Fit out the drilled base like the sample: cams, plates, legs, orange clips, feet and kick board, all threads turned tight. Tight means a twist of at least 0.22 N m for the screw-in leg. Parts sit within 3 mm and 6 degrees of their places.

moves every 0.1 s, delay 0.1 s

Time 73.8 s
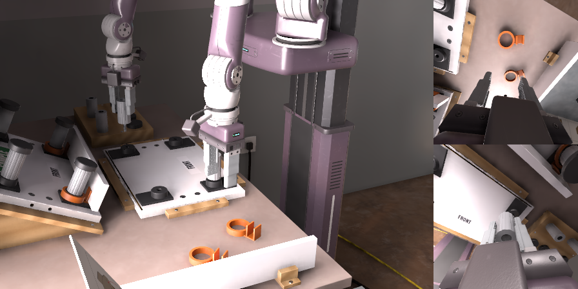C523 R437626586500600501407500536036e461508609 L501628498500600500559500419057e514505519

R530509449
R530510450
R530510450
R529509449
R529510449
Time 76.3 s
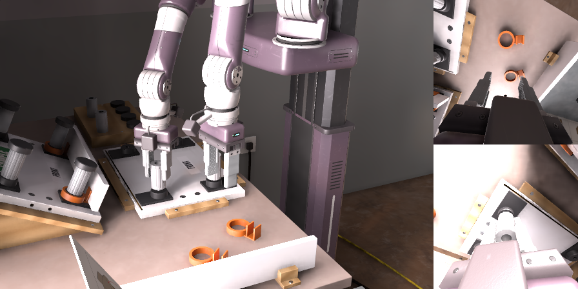C523 R463648538501600500407500536036e480541583 L501628498500600500559500419057e514505519

R500502501
hold
hold
R500502501500500501517
hold
hold
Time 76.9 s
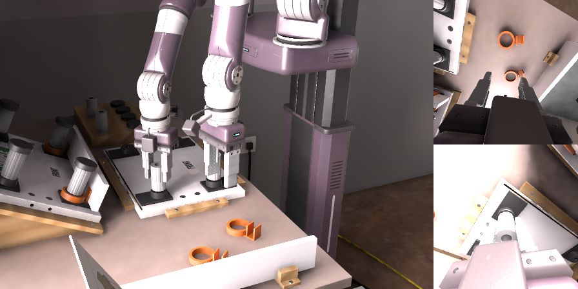C523 R463649538500600501407500536053e480542583 L501628498500600500559500419057e514505519

R501498502499500500500
R501492502
R500483501
R498471504500500500504 L500498506500502500500
R494462512 L500495515500505500500
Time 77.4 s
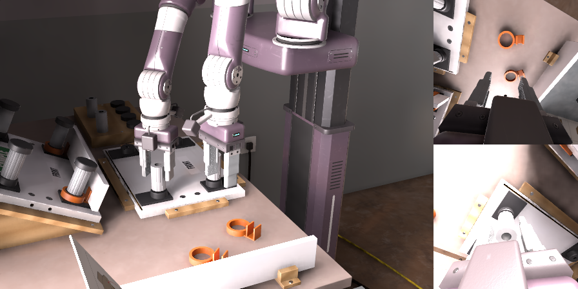C523 R463645538500600500407500536053e480535583 L501628498500600500559500419057e514505519

R487465525 L499496530500510500500
R480480539 L498501547500514500500
R475494548 L497506557500517500500
R472500550 L496508559500517500500e483503529
R472500549e487494514 L496508558500517500500e479504530
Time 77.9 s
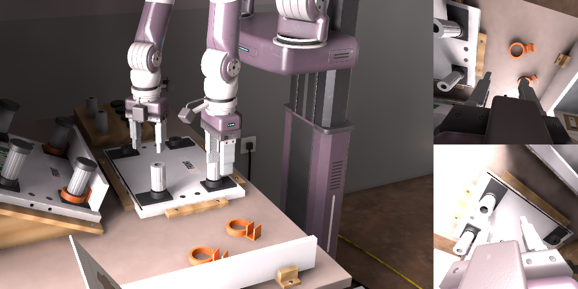C523 R454634554500600500407500536057e472520592 L500629518500600500539500408057e508503530

R474500550e489496514 L498508559500517500500e473505531
R473499550 L498507558500517500500
R473500551 L497507556500516500500
R472499550 L498506547501514500500
R472499550500500500500 L499504534501510501500
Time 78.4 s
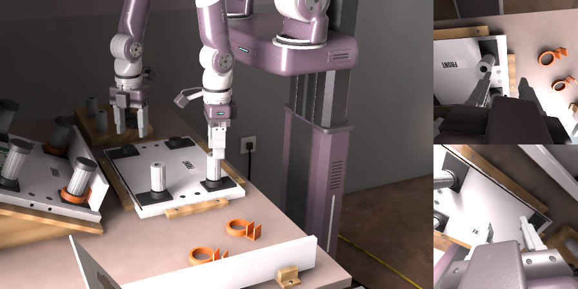C523 R439634580500600500407500536057e461516606 L498633547501600499511499401057e495507549

R472500549 L499502519501506501500
R473500549
R473500548 L501500501
R472500549
R472500550
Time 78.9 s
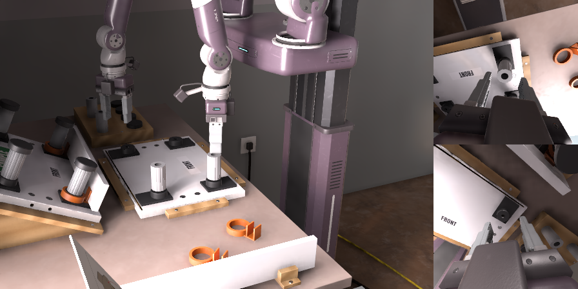C523 R425634605500600499407501536057e449515623 L498634554500600500503500400057e494507553

R473500549
R473500548
R474499546
R479499538
R485500526
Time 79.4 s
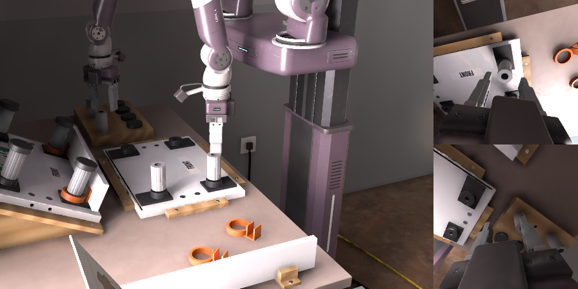C523 R411635629500600499407500536057e442516640 L498634554500600500503500400057e494507553

R491500515
R497499506
Re492498500
Re492498499
hold
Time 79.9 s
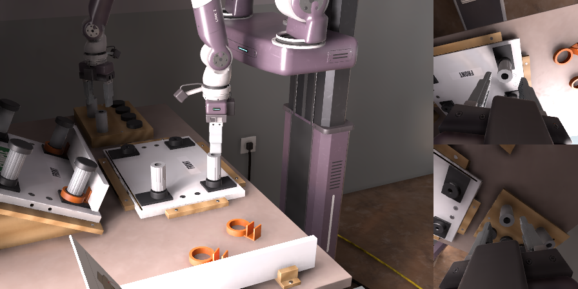C523 R407635635500600500407500536057e441516642 L498634554500600500503500400057e494507553

hold
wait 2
L500500501
R501499499
hold
hold
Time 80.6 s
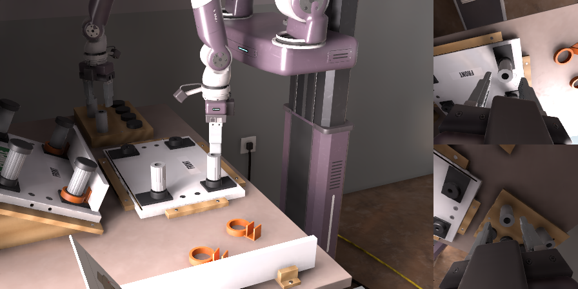C523 R407635635500600500407500536057e441517642 L498634554500600500503500400057e494508554

hold
R502509503 L501507500
R501519505 L500516500
R501527504 L500524501
R500529502 L500527500
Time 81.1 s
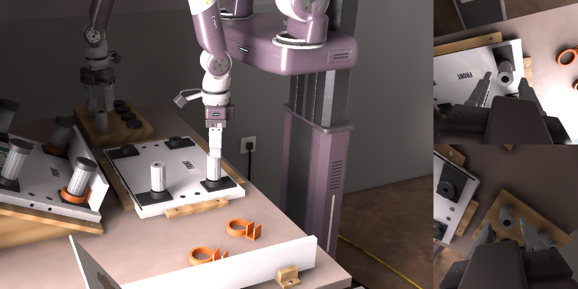C523 R407642636500600500407500536057e439522642 L497640554500600500503500400057e491514553

R501525501 L501523500
R502517500 L501516500
R502507500 L502507500
L502502500
hold
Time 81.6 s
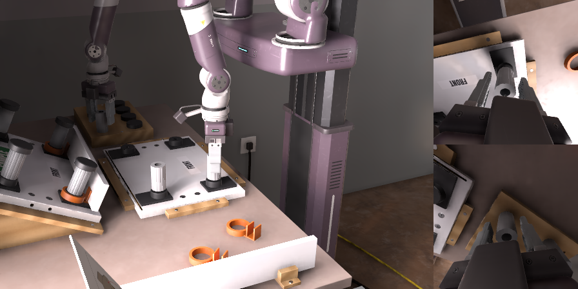C523 R408650636500600500407500536057e437530642 L498648554500600500503500400057e489522552

hold
R500499500500500500460 L500499500500500500460
R500499500500500500460 L500499500500500500460
R501499500500500500460 L501499500500500500460
R501499500500500500490 L501499500500500500490
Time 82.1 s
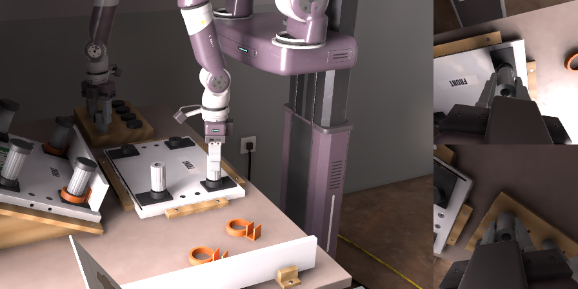C523 R407650636500600500407500536036e437530642 L497648554500600500503500400035e489522552

R501499500500500500490 L501499500500500500490
R501499500500500500490 L501501500500500500490
L501502500
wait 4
R501489500 L501502500500523500500
R501477500 L501502500500546500500
R501463499 L501502500500557500500
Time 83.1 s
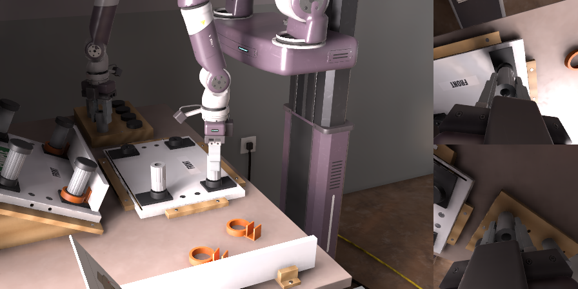C523 R407647636500600500407500536036e438526642 L497648554500600500483500402035e489522552

R503456497500497500500 L501502500500558500500
R510466489500481499500 L501502500500558500500
R517483480500463499500 L501502501500558500500
R523495473500453499500 L501502501500559500500
R524500471499449500500 L501502501500559500500
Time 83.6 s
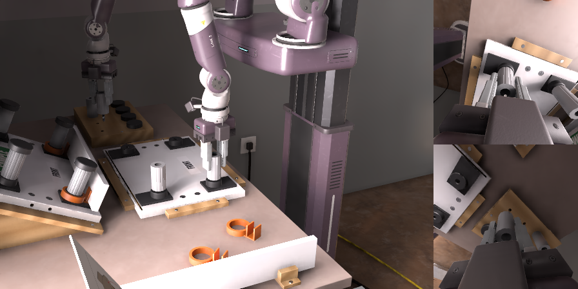C523 R412633630500600500400500502036e444513637 L497648554500600500407500464035e489522552

R525502471499449500500 L502502501500558500500
R525502471499449500500 L502502501500558500500
R525502471500448499500 L502502501500558500500
R525502472500448499500 L502502501500558500500
R524502473499451500500 L502502501500558499500
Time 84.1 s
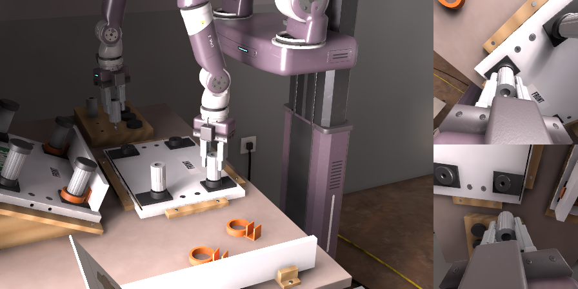C523 R423634616500600501432500427036e448513628 L497648554500600500416500554035e488522552

R522502475499455500500 L503502501500559499500
R517501481499466499500 L503502501500559500500
R511500488499478499500 L503502501499555500500
R505499494499490500500 L503502500499535500500
R503499498
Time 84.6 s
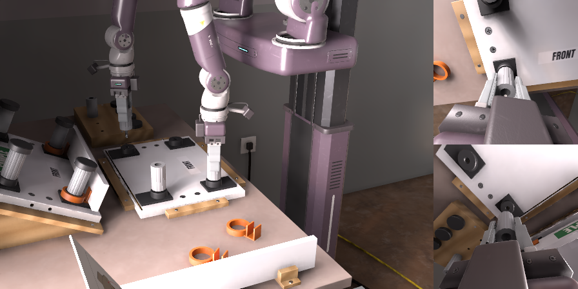C523 R433635605500600500497500400036e453513619 L497648554500600500509500600035e488522552

R501499500500500500500 L503502500
R501499500
hold
R501500500 L503502500499504499500
R501505499 L503502500499524499500
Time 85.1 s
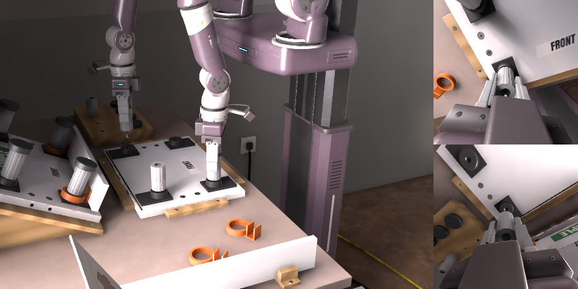C523 R433635605500600500498500400036e453513619 L497648554500600500514500599035e488522552

R502511498 L503502500499544500500
R502513498 L503502500499555500500
R501512499 L503502499499558500500
R501509500 L503502499499559500500
R502508500 L503502499499558500500
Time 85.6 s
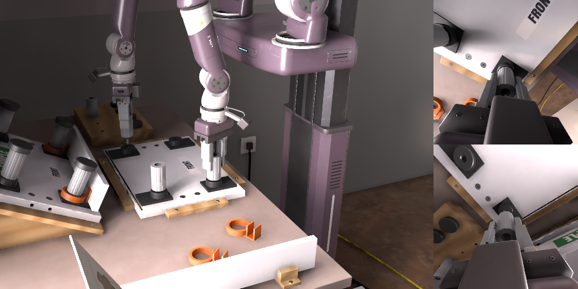C523 R433641604500600500498500400036e452519617 L497648555500600501583500556035e488522552

R501510499 L502502499499558500500
R501513499 L502502499499557500500
R501513500499500500500 L502502499499557500500
R501510500 L502502499499554500500
R501506500 L502502499499536501500
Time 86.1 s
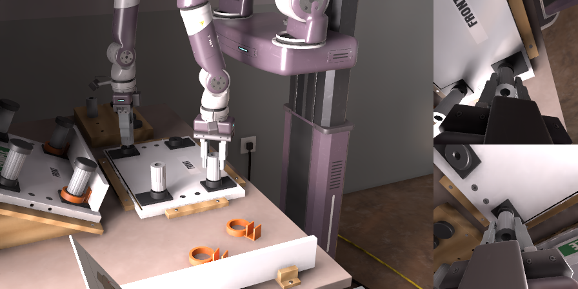C523 R433647604500600499497499400036e450524617 L497648555500600501591500459035e488522552

R502502499
hold
hold
R501502499500521499500 L501502499499524500500
R501502499500543499500 L501502499499539500510
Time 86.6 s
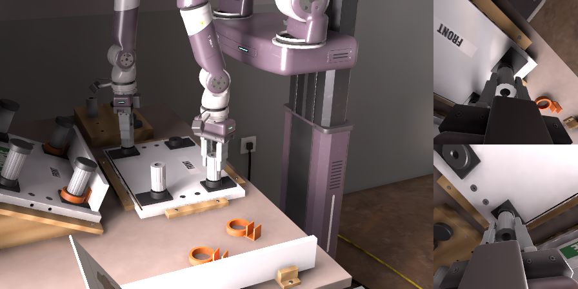C523 R433648604500600499495499400036e450524616 L497648555500600500578500438035e488522552

R501502499500554499500 L501502499500511501500
R501502499500554499500 L501501500500470501500
R501502499501554499500 L501500500500447500500
R502502499501554499500 L501499500499443500500
R502502499501555499500 L501499500499442500500
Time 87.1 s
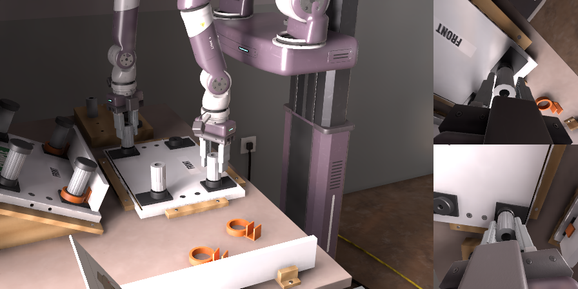C523 R433648604500600499416499445036e450524616 L497649554500600500591500458045e488523552

R502502500501555499500 L501499500500442500500
R502502500501555498500 L501500500501442500500
R502502500501555498500 L501500500500443500500
R502502500501554498500 L500499500500442500500
R502502500500554498500 L500499500500442500500
